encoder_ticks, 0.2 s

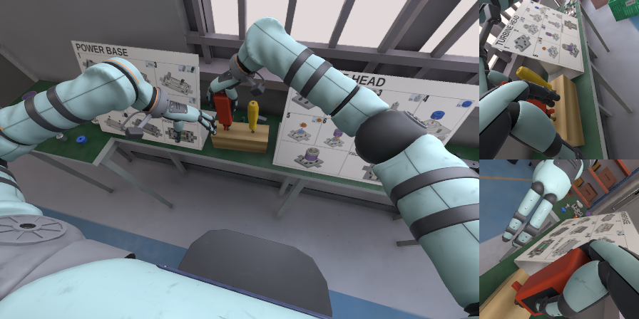R joints 85 8 -50 62 108 -83 -10, 500 171 952, 0 3 -100, -9 100 3, 36, tips 13 11 104, 18 60 105, 3 60 106. L joints 31 78 -19 131 107 -73 15, 396 220 941, 0 -1 -100, -51 86 0, 81, tips 13 10 103, 20 -89 104, 5 -90 105. Torso joints 218. Base. Head 14 52. Camera 144 22 1323, 47 15 -87, 24 -97 -4
3020,2143,1479,2753,3281,1104,1938,36,13,11,104,18,60,105,3,60,106,2406,2930,1835,3542,3270,1218,2216,81,13,10,103,20,-89,104,5,-90,105,218,0,0,2048,2207,2640

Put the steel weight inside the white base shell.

3044,2148,1481,2755,3300,1080,1963,21,14,33,100,17,36,97,3,44,100,2406,2931,1836,3544,3269,1218,2218,67,13,-1,104,20,-75,105,5,-78,105,218,0,0,2048,2207,2640
